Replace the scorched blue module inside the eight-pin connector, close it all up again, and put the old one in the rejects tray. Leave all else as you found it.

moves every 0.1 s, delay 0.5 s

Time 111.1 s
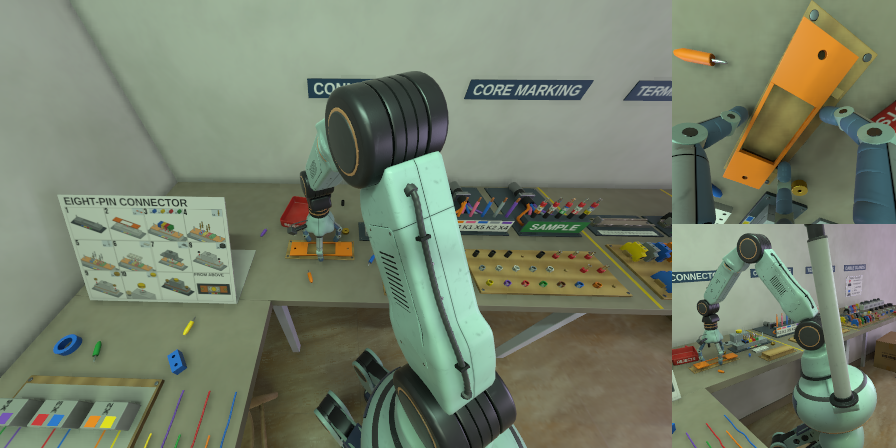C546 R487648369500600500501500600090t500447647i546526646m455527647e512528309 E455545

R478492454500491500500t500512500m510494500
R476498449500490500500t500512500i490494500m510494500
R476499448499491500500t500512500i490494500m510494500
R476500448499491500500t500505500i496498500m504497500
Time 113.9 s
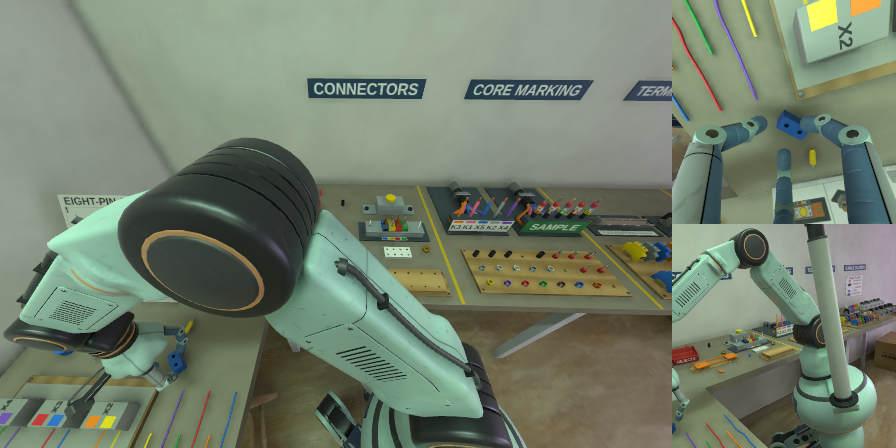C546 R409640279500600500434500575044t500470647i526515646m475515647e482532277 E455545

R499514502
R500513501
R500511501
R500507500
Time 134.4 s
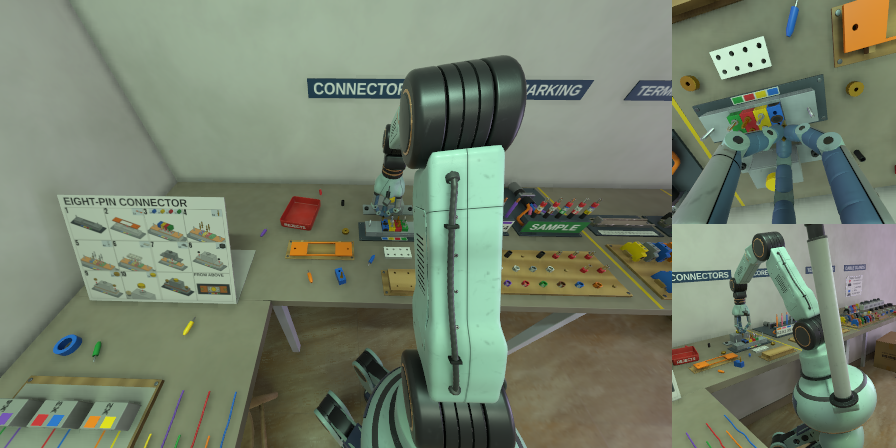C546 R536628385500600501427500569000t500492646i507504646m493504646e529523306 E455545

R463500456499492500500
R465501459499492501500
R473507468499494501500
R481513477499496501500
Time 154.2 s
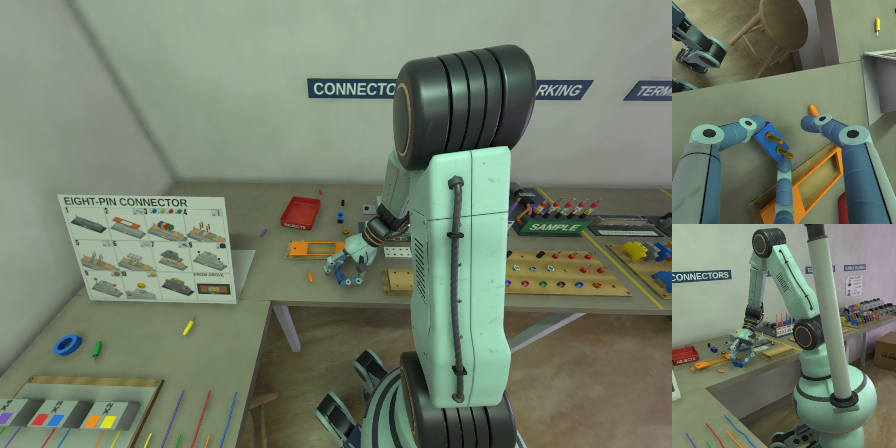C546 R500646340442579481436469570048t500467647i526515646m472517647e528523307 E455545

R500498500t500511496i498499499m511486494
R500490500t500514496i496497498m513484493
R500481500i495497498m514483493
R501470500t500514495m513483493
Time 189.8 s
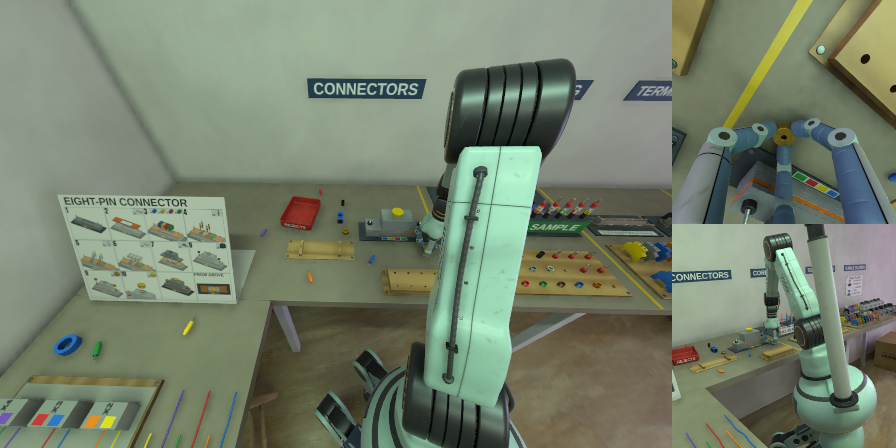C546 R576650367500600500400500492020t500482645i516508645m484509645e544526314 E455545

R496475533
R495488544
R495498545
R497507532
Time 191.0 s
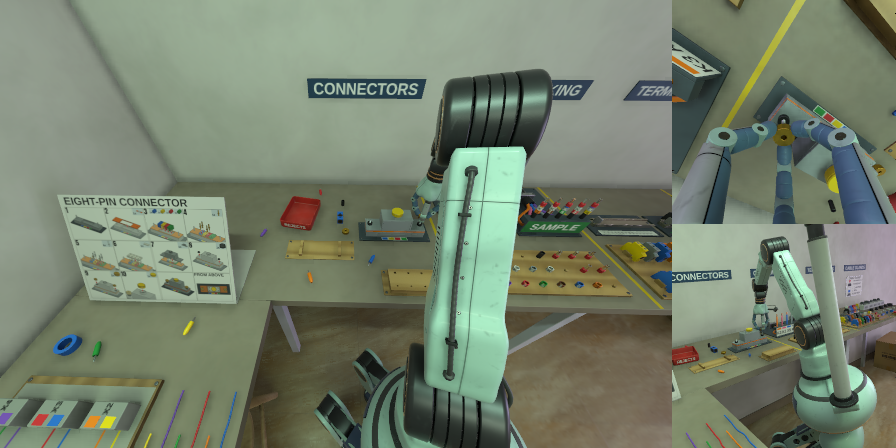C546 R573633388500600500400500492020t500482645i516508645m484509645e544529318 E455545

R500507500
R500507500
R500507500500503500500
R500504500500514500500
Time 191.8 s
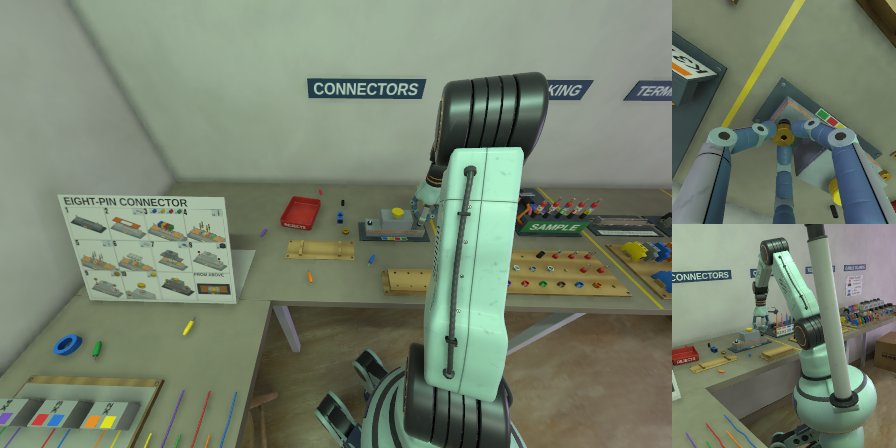C546 R573637388500600500400500492020t500482645i516508645m484509645e544530319 E455545

hold
Rt500507497i489496495m509493495
Rt500503499i496498499m503498499
Rt500499500i501500500m499501500
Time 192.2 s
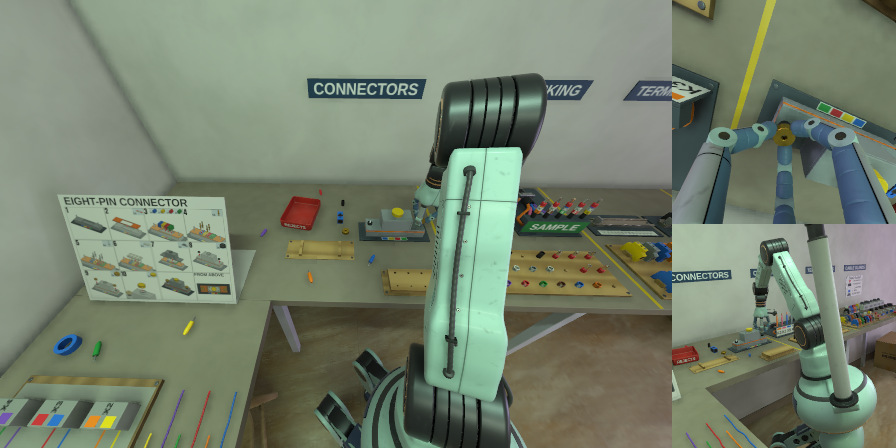C546 R573637388500600500401500515020t500482645i516508645m485510645e544530319 E455545

Rt500498500i502501500m498501500
hold
hold
R500499500
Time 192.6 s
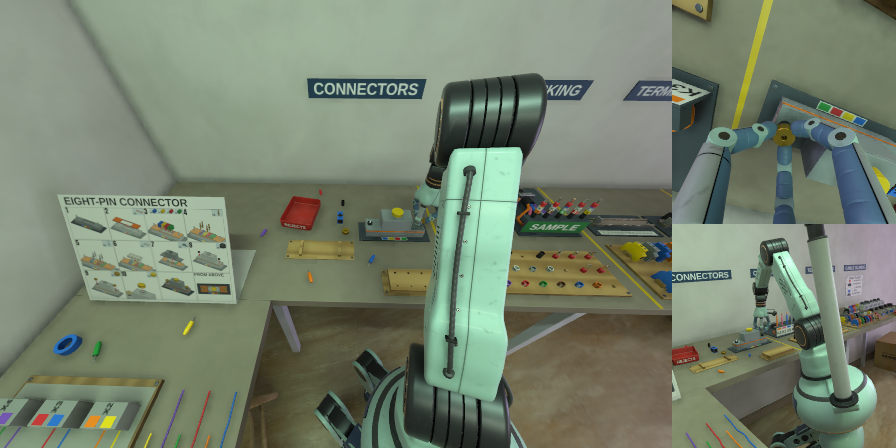C546 R573637388500600500401500516023t500481646i517509646m484511646e544530319 E455545

R500492500
R500485500500497500500t500502501i497499501m502498501
R500487500500480500500
R500493500500462500500t500503501i497499501
R500498500500452500500t500504500i496498500m503498500
R500499500500449500500t500504500i495498500m504498500
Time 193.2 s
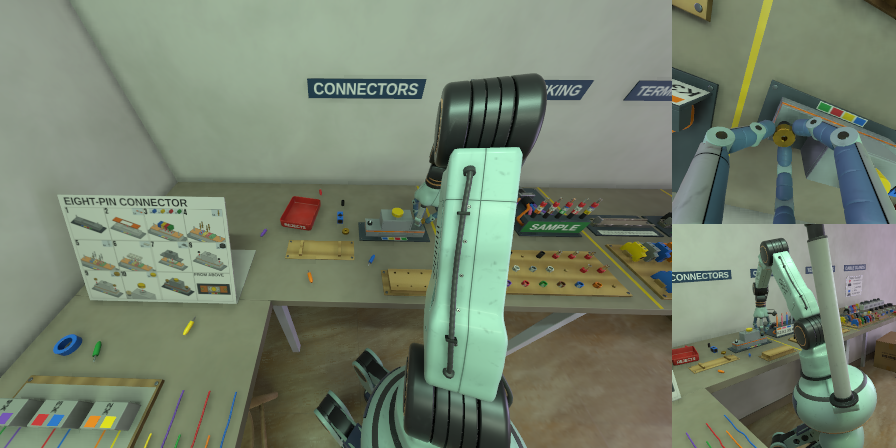C546 R573637388500600500401500516025t500480645i518509646m483511645e544530319 E455545

R500500500500451500500t500505500i495498500m504498500
R500500500500457500500t500504500i495498500m504498500
R500500500500474500500t500504500i495497500m504497500
R500501500500491500500t500504500i495497500m504497500
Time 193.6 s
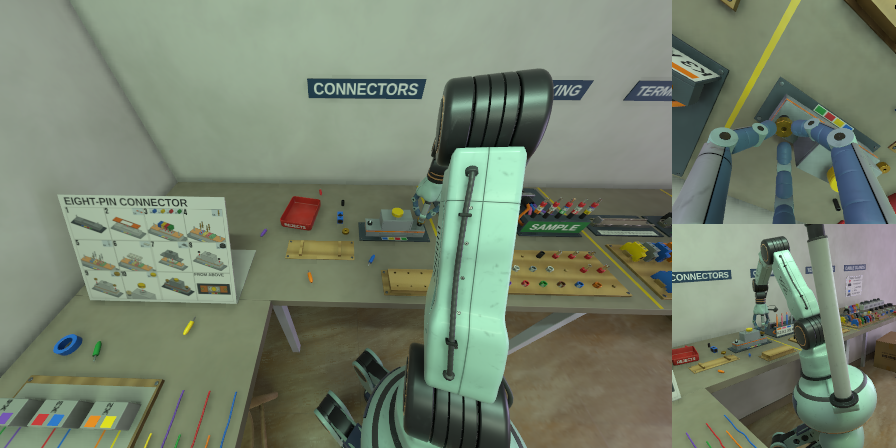C546 R573633388500600500401500487021t500482646i516509647m484509646e544529317 E455545

R500507500t500504500i495497500m504497500
R500512500500504500500t500504500i495497500m504498500
R500509500500523500500t500505500m505498500
R500509501500544500500m505498500
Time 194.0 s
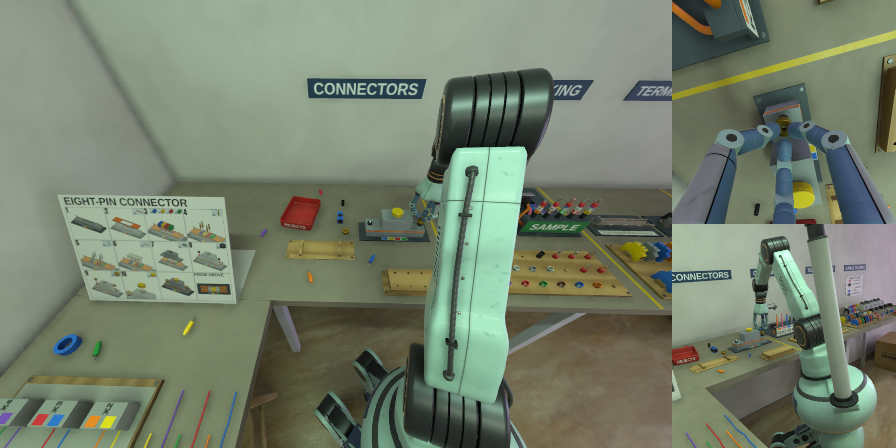C546 R573632388500600500433500425010t500487646i511507647m488507646e544529317 E455545

R501509501500554500500t500509495i489494493m511494493
R501510500499556500500t500517490i478488485m521488485
R501510501499557500500t500523485i471484476m527484477
R500509501500557500500i472484478m526485479
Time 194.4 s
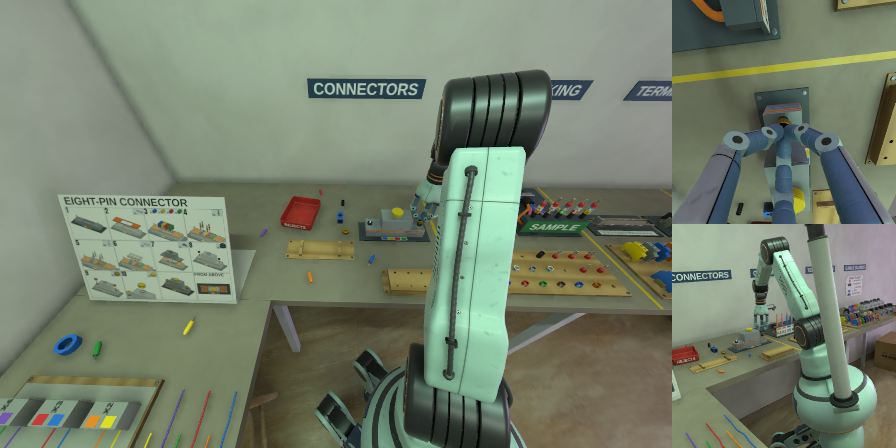C546 R573634388500600500438500421001t500491647i506504647m492504647e544529318 E455545

R500508501500557500500
R501508501500557500500
R501508501500557500500
R501508501500556500500
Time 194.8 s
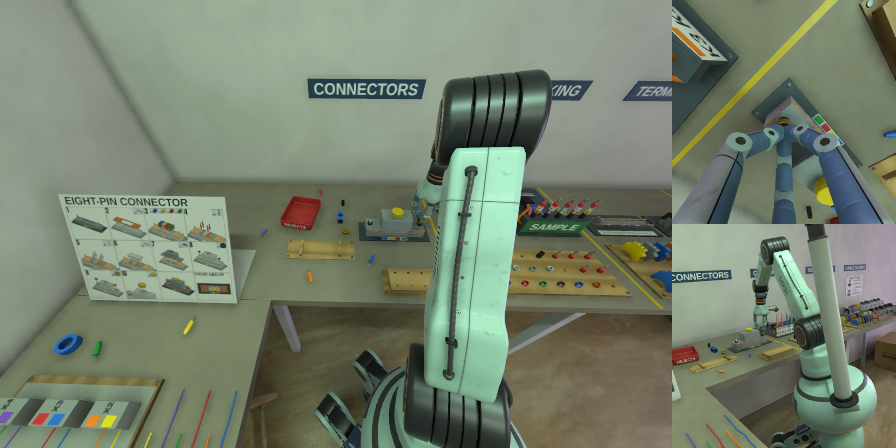C546 R573634388500600500400500492000t500494646i505503647m494504646e544530319 E455545

R501508501500557500500
R501508501500557500500
R502508501500557500500
R502508500499557500500
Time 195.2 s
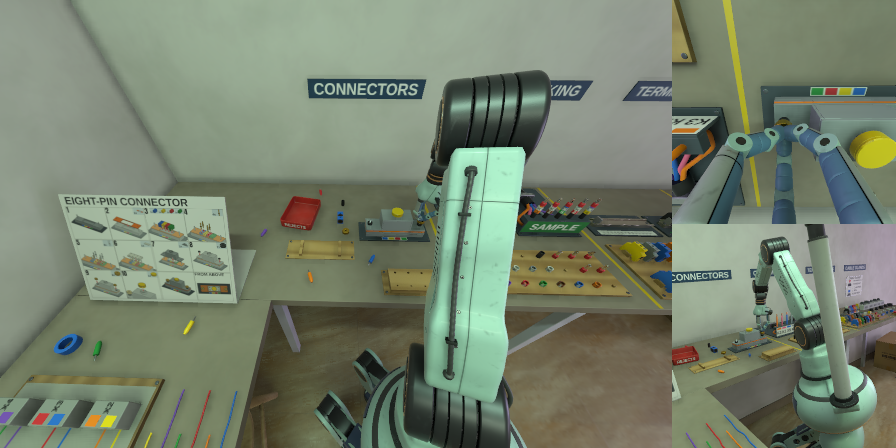C546 R573634388500600500421500561000t500494646i505503646m495503646e544529318 E455545

R502508500499557500500
R502508500500557499500
R502508499500557499500
R501508499499556500500
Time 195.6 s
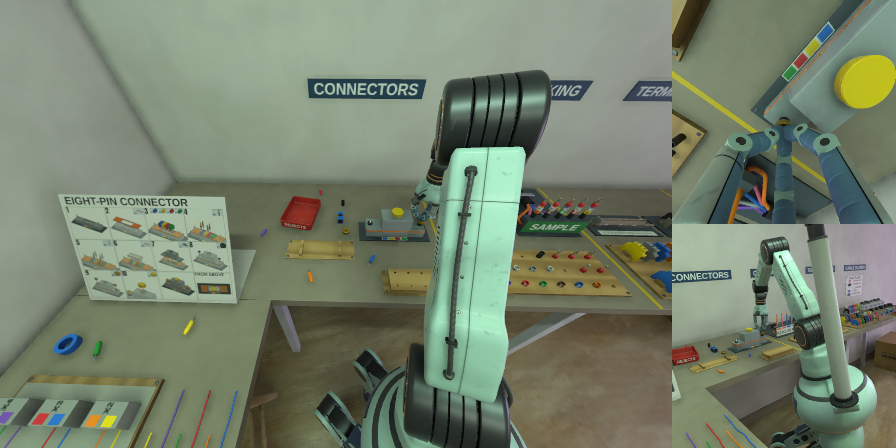C546 R573634388500600501491499600000t500494646i505503646m495503646e544529318 E455545

R501508499499556500500
R501508499499557500500
R501508499500557500500
R501508499500557500500
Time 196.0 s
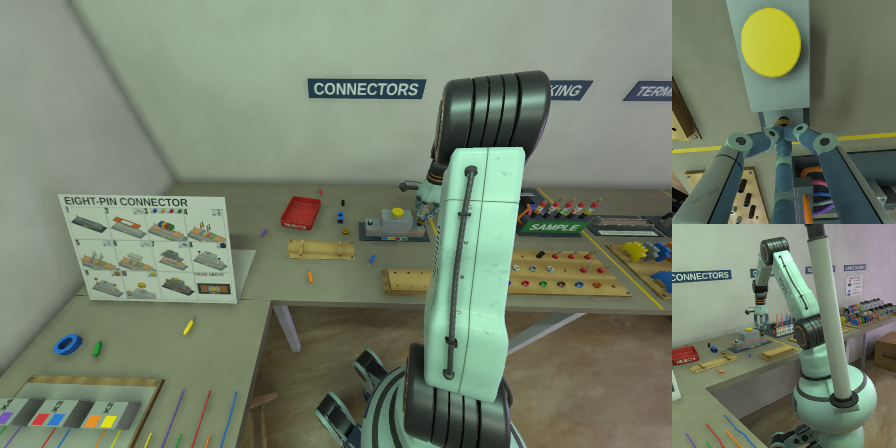C546 R573634389500600501576499566000t500494646i505503646m495503646e544529318 E455545

R500508499499557500500
R500508499499557500500
R500508499499557500500
R500508499499557500500
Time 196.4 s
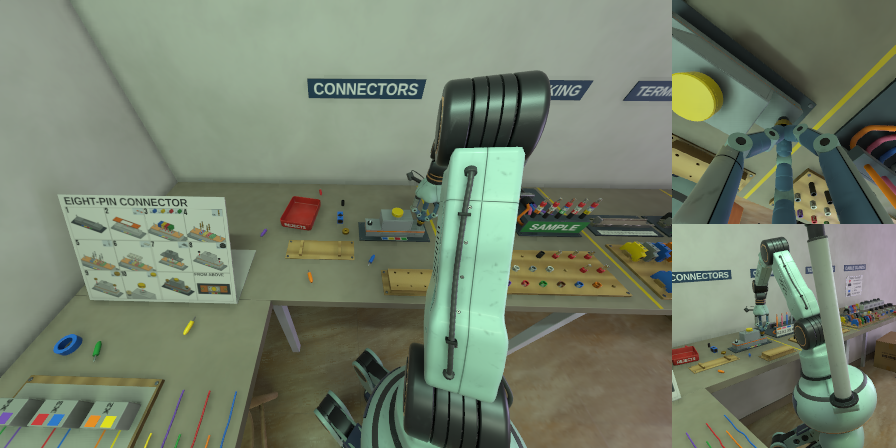C546 R573634389500600501600500499000t500494646i505503646m495503646e544530318 E455545

R499508499499556500500
R499508499499553500500
R499508500500534500500
hold
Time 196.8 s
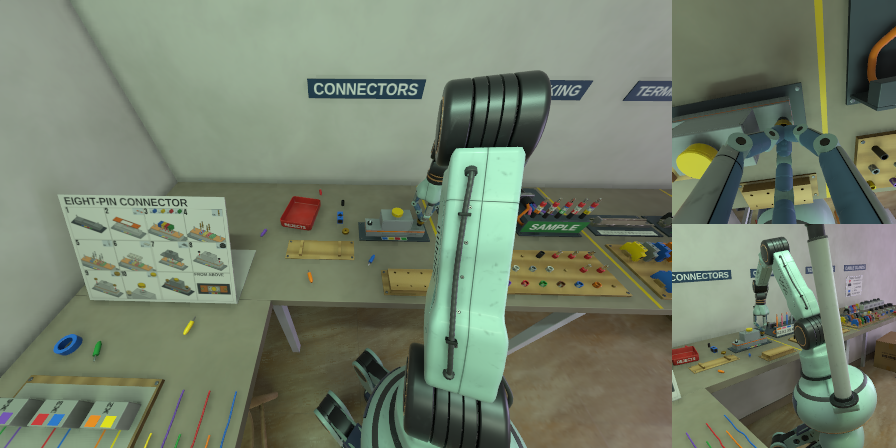C546 R573634389500600501567501426000t500494646i505503646m495503646e544529318 E455545

R499508500499503501500
R499508500499501501500
R499507500
R499502500
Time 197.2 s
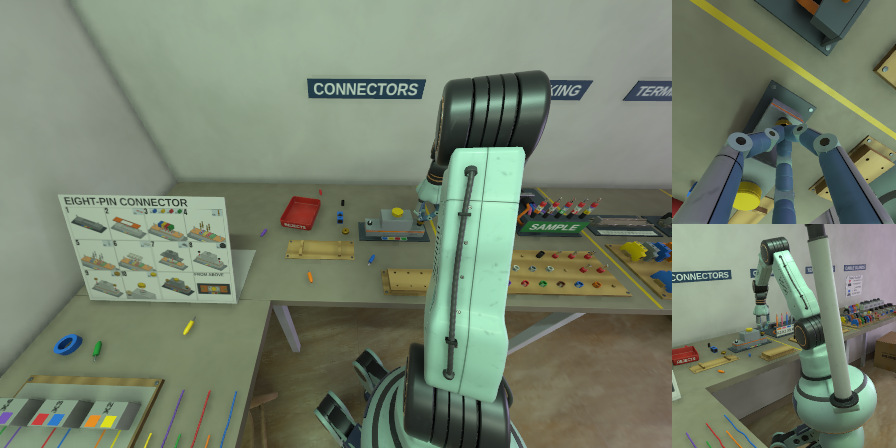C546 R573634389501600501486501401000t500494646i505503646m495503646e544529318 E455545

R499497500500497500500
R499496500500477500500
R500497500500456500500
R500499500500447501500
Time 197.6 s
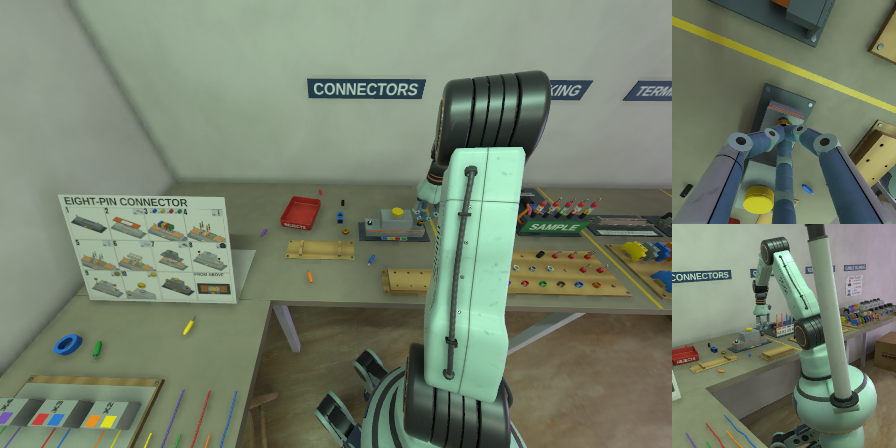C546 R573634389500600500481501402000t500494646i505503646m495503646e544530318 E455545

R500500500500445501500
R500500500500444500500
R500500500500444500500
R500500500500444500500t500518488i476486480m523487482
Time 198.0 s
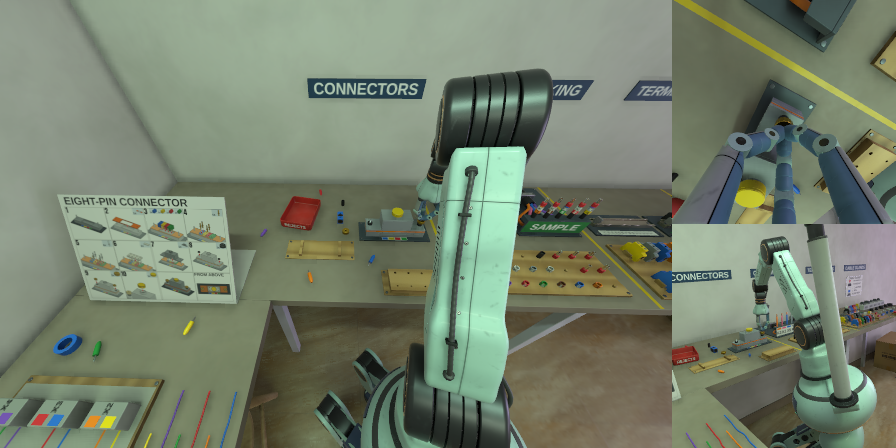C546 R573633388500600500504500400000t500494646i505503647m495503646e544529318 E455545

R500500500500445500500t500512493i483491488m515491489
R500500500500445500500t500505497i491496495m506495496
R500500500500444500500t500502498i495498497m503497498
R500500500500444500500t500502498m503497498
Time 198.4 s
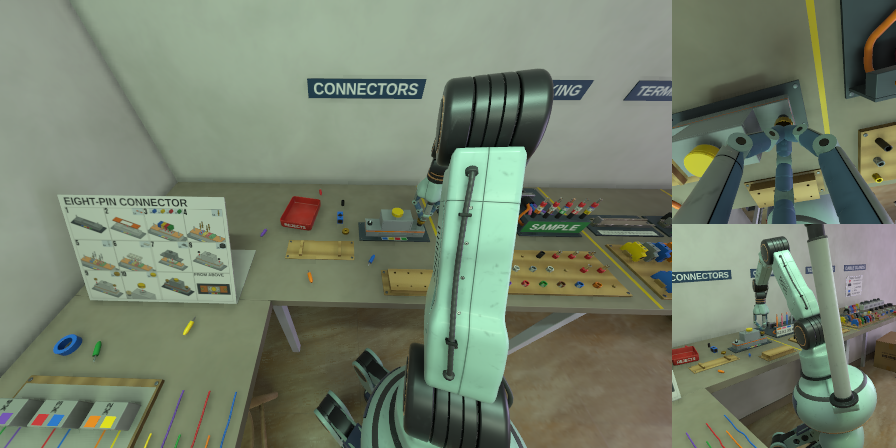C546 R573633388500600500576500435000t500494646i505503647m495503646e544529317 E455545

R500500500499445500500i495498497
R500500500499445500500
R500501500500444501500
R500500500500444501500
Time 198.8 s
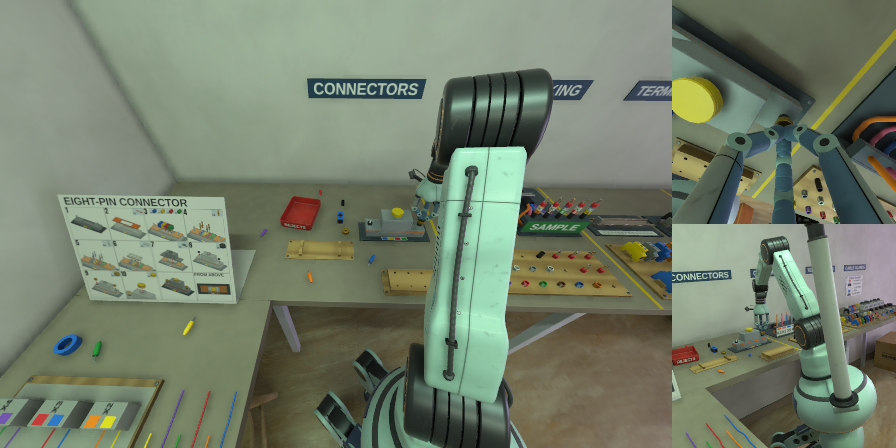C546 R573633388500600501597500523000t500492647i505503647m493503647e544529317 E455545

R501500500500445500500
R500500500500445500500
R500500500500444500500
R500500500500444500500
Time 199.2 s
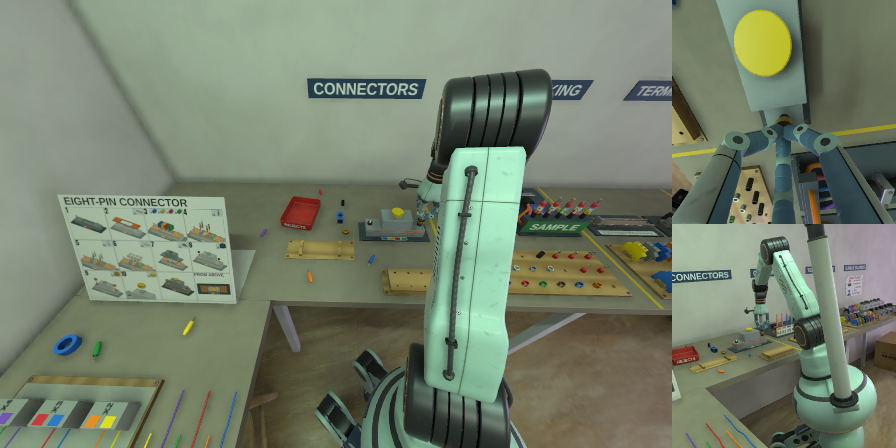C546 R573633388500600500557500582000t500492646i506503647m493503647e544529317 E455545

R500500500500444500500
R500500500500445500500
R500500500500445500500
R500500500500444500500
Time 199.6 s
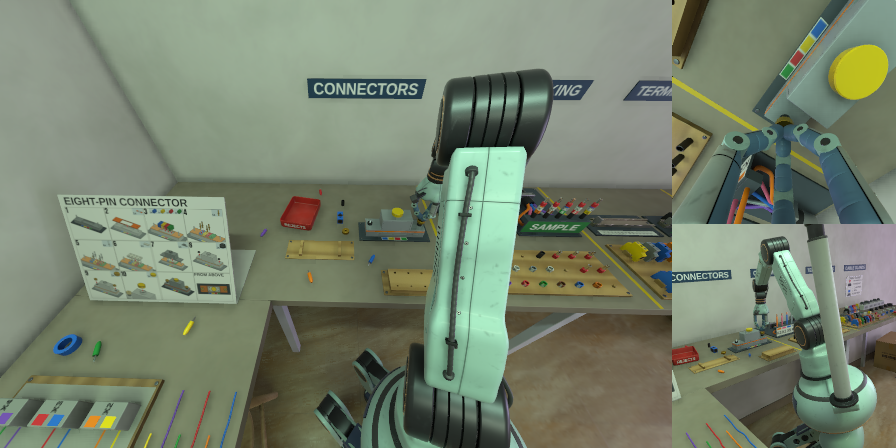C546 R573633388500600500478500598000t500492646i506503647m493503647e544529317 E455545

R500500500500444500500
R500500500500444500500m503497497
R500500500500445500500
R500500500500444500500
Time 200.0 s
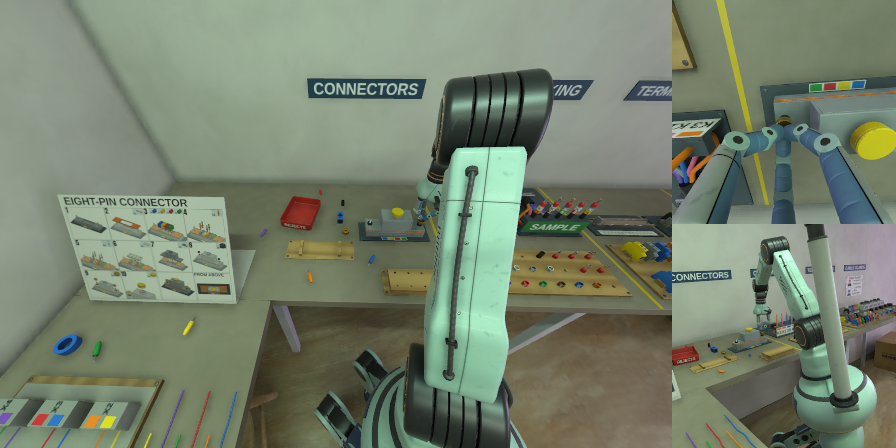C546 R573633388500600500409500540000t500492646i506503647m493503647e544529317 E455545

R500501500500448500500
R500507500500467500500m504498498
R500512500500492500500
R500510500500521500500
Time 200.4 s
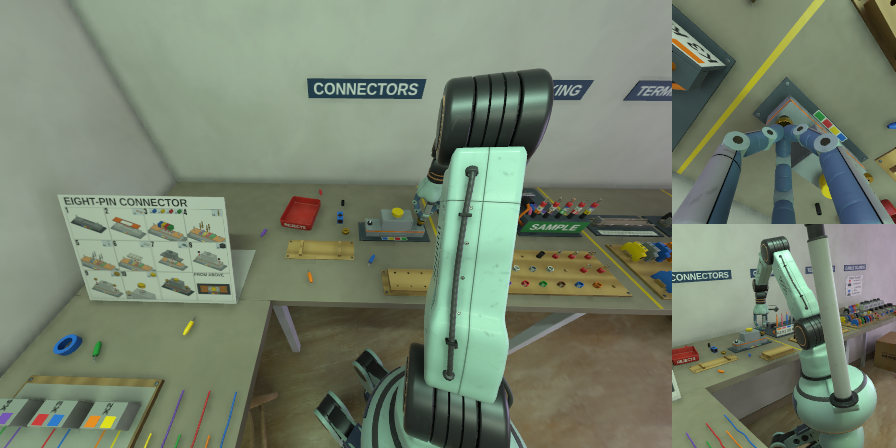C546 R573633388500600500409500459000t500492646i506503647m492503646e544529317 E455545

R500509500500544500500t500510495i487493492m513492492
R500509500499555500500t500518490i477487484m522487484
R500509500499557500500t500521487i474485479m526485480
R499509500500557500500t500521487i474485479
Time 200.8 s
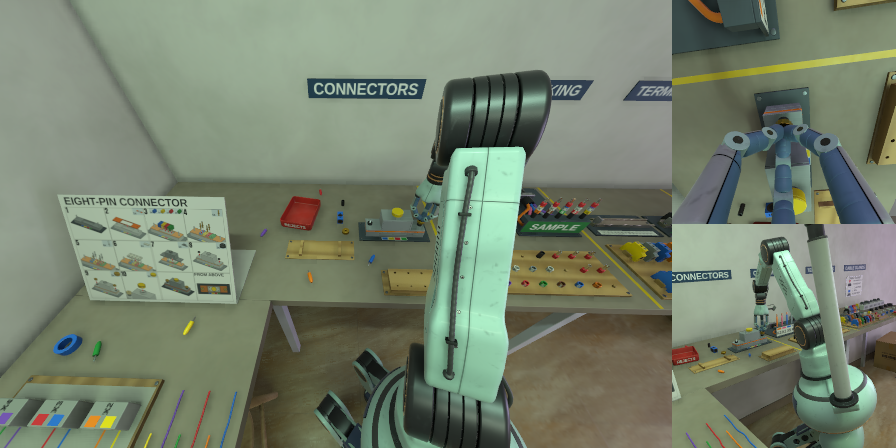C546 R573634388500600501438501421000t500492646i505504646m492503646e544529318 E455545

R499508500500558500500
R500508500500557501500
R500508501500556501500
R500508501499557500500t500521487i473484479m526486480
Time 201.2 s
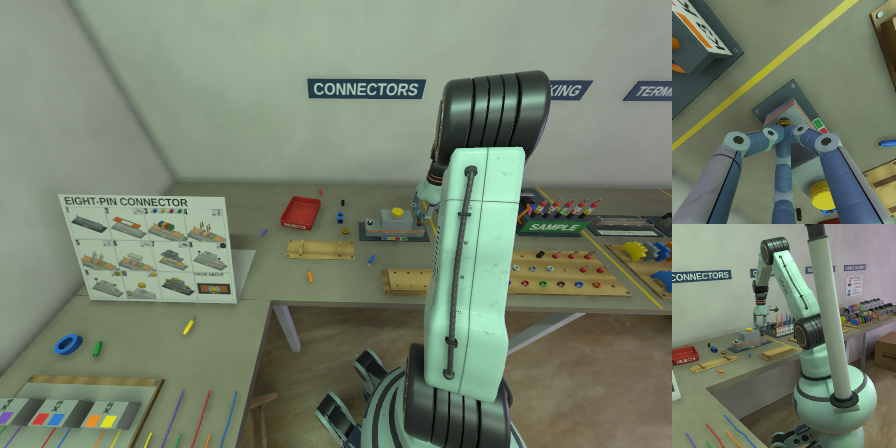C546 R573634388500600500404501471000t500493645i505503646m494502645e544530318 E455545

R500508501499557500500
R500508501500557500500
R500508501500557500500
R500508501500557500500
